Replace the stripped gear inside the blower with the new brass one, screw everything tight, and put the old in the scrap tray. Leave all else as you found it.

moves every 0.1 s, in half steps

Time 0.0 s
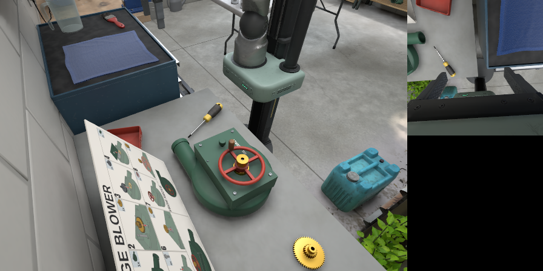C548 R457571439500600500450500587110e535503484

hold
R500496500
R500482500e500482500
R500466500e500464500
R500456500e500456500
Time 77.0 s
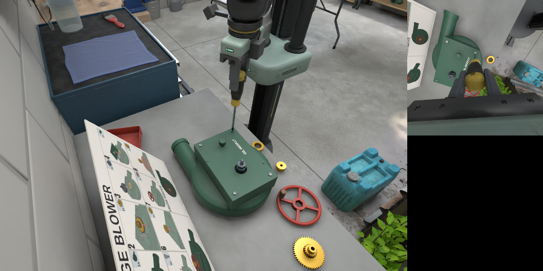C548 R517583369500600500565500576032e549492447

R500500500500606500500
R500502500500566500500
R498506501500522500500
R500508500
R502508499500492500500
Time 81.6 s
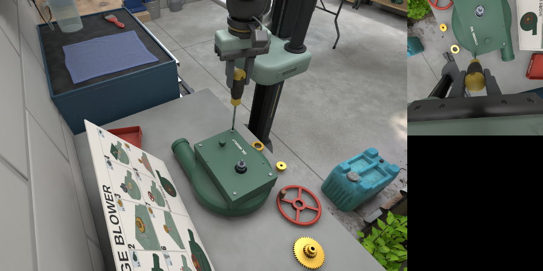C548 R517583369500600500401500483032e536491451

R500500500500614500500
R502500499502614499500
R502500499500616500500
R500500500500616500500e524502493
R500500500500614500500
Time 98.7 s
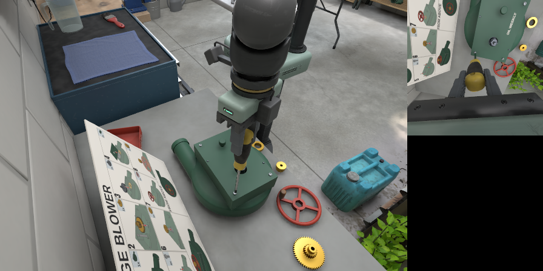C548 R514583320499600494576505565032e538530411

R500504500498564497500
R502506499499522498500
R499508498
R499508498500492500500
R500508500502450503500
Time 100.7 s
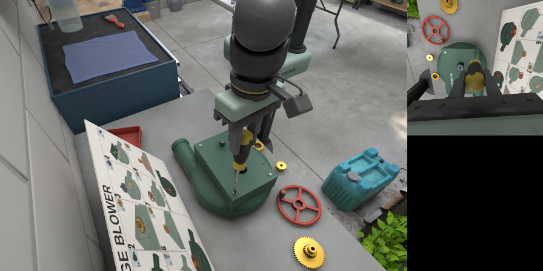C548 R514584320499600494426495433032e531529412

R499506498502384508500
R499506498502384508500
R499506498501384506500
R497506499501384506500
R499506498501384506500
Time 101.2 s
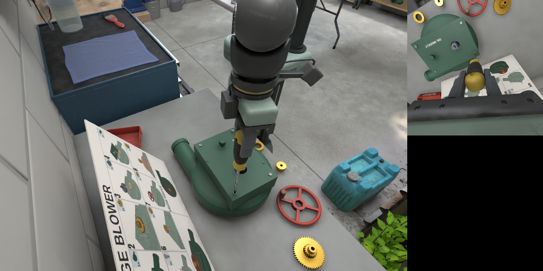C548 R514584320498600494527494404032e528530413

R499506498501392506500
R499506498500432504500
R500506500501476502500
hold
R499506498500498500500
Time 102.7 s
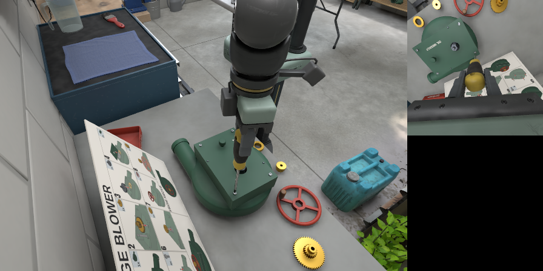C548 R514583320498600494498494400032e528530413

R501498502500614493500
R498500501500614493500
R500502500499614494500
R502500499499614494500
R501498502498614492500
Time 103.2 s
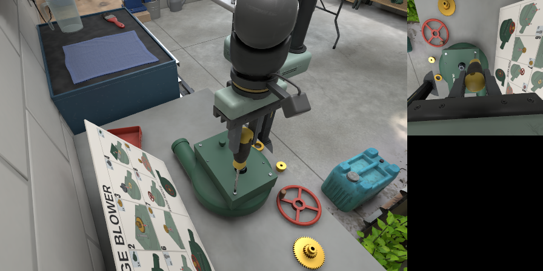C548 R514583320499600495410497457032e531531412

R500500500498614492500
R501500502500614493500
R500500500500614493500
R500500500499614494500
R502500499499614494500
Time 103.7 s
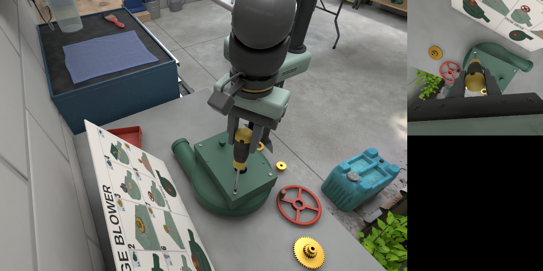C548 R514583320499600494421503562032e533530412

R502500499499616494500
R500500500499616494500
R500498500498614492500e518496499
R499500498498614492500
R499500498499614494500
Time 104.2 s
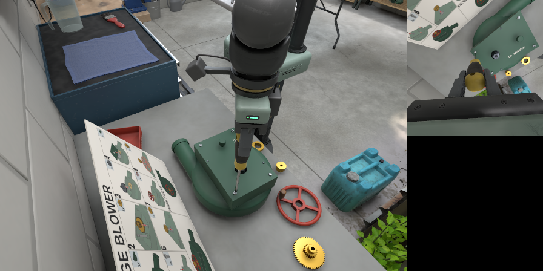C548 R515583320500600494521506598032e537530411

R498500501499614494500
R500500500499614494500
R500500500499606494500
R499504498500566496500
R500506500
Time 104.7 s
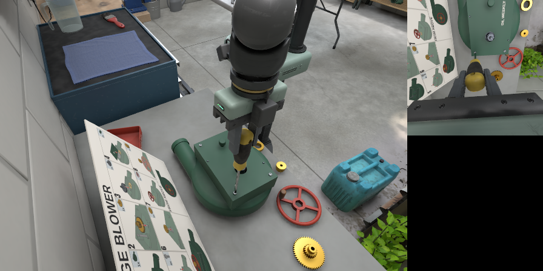C548 R514584320499600494587504549032e539531410

R500508500
R500506500500492500500
R500506500500452504500
R500506500501406506500
R500506500501388506500
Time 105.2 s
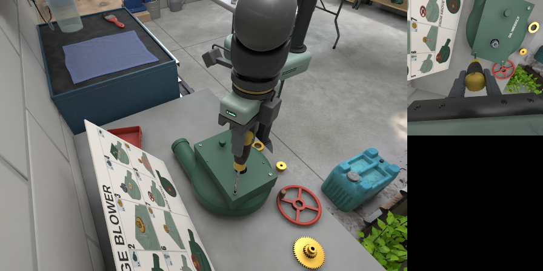C548 R515584320499600493555506584032e539530411

R499506498501384506500
R500506500501384506500
R500506500501384506500
R500506500501384506500
R500506500501384506500
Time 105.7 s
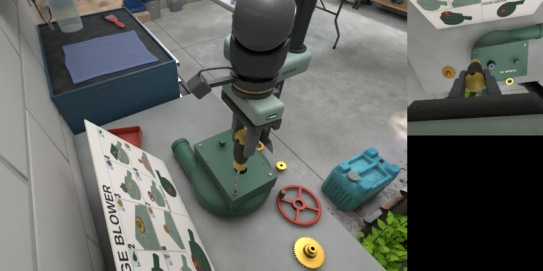C548 R515584320499600494450505586032e535529412

R499506498502382508500
R499506498501382506500
R497506499501384506500
R498506501501384506500
R500506500502384508500
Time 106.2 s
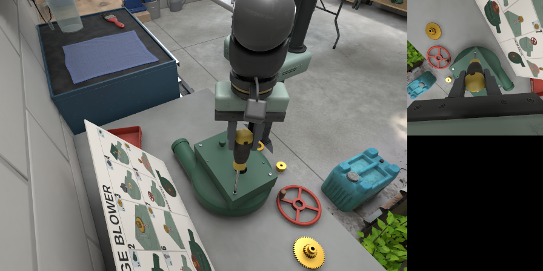C548 R514584320499600494400499493032e532529412

R499506498502384508500
R497506499501384506500
R497506499501384506500
R499506498502384508500
R499506498502382508500
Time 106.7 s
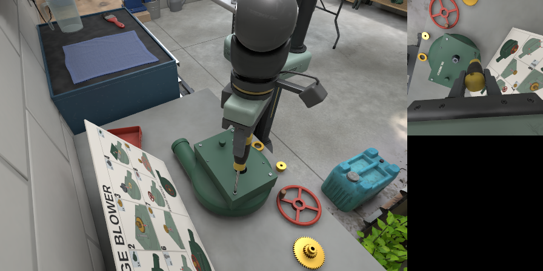C548 R514584320498600494462494408032e529530412

R499506498501382506500
R499506498501384506500
R499506498501384506500
R500506500501392506500
R500506500500434504500
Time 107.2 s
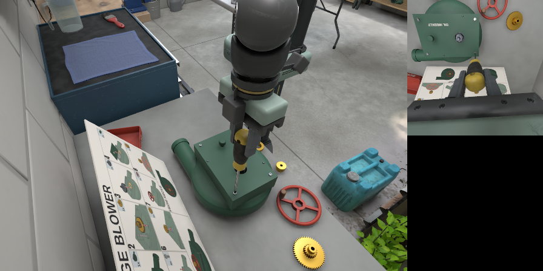C548 R514584320498600494560496420032e526530413

R499506498501476502500
hold
hold
R498502501
R498498501
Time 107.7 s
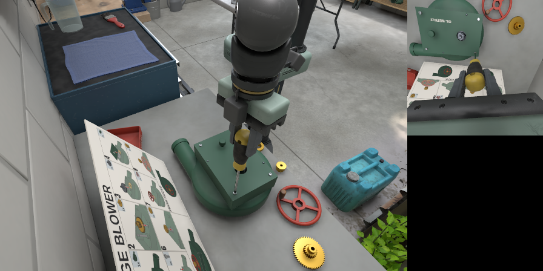C548 R514584320498600494563496423032e526530413

R498494501
R500492500500508500500
R500494500500550496500
R500498500499592494500
R500500500499610494500
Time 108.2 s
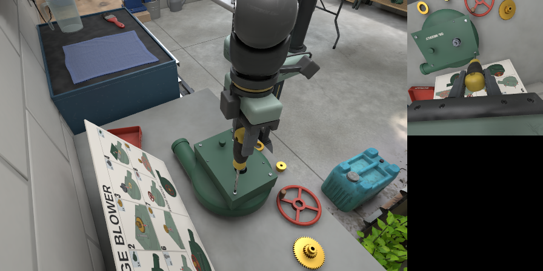C548 R514583320498600494520495402032e527530413

R501498502499614494500
R501500502499614494500
R500500500500614493500
R500500500500614493500e517504497
R500500500499614494500
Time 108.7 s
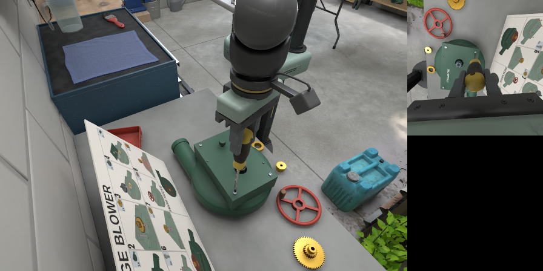C548 R514583320499600495421496438032e530531412

R501498502499614494500
R500500500498614492500
R500500500499614494500
R501500502499614494500
R502502499499614494500
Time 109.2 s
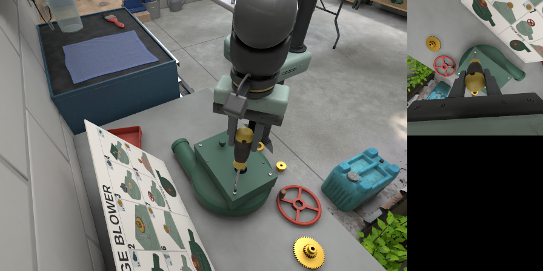C548 R514583320499600494410502543032e533530412

R500500500498614492500
R500498500498614492500
R500498500499614494500
R499500498499614494500
R499500498498616492500
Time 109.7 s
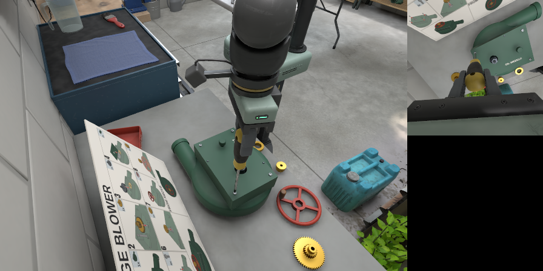C548 R514583320499600494498506600032e536529412

R500500500498616492500
R502500499499614494500
R500500500499614494500
R500500500499606494500
R500502500500564496500
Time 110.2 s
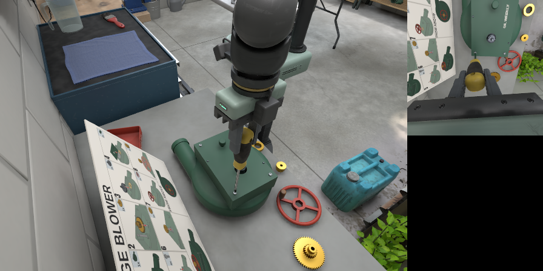C548 R515583320499600493585505552032e538530411

R499508498499522498500
R497508499500504500500
R500506500500492500500
R500506500502450503500
R500506500501406506500
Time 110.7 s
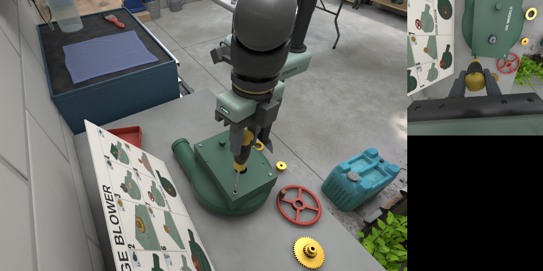C548 R515584320499600493571506570032e538530411

R500506500501388506500
R500506500501384506500
R500506500502384508500
R500506500501384506500
R498506501501384506500
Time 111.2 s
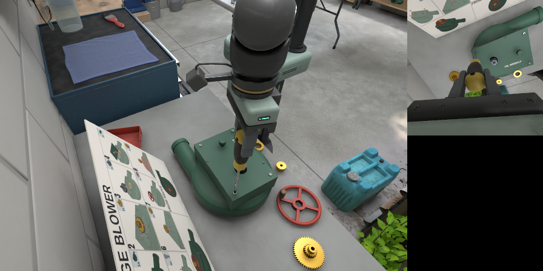C548 R515584320499600493470506595032e535529412

R500506500501384506500
R500506500502384508500
R499506498502382508500
R497506499501382506500
R497506499501384506500e495504499
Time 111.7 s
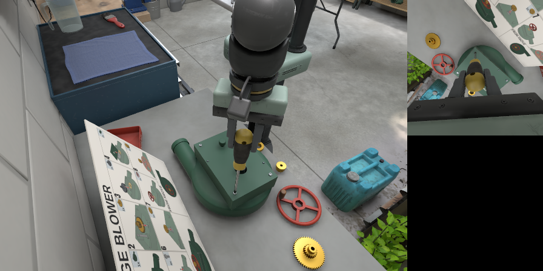C548 R514584320500600494401501515032e532529412

R500506500502384508500
R502506499502384508500
R499506498501384506500
R497506499501384506500
R500506500501384506500
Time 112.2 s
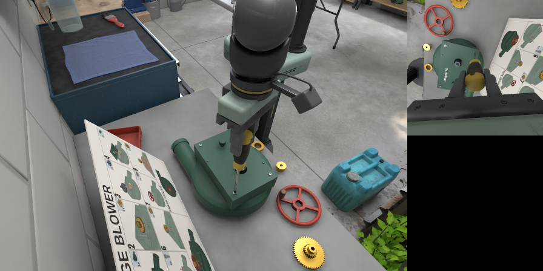C548 R514584320499600494442495419032e530530412

R500506500502384508500
R499506498502382508500
R499506498501382506500
R499506498501384506500
R500506500501392506500
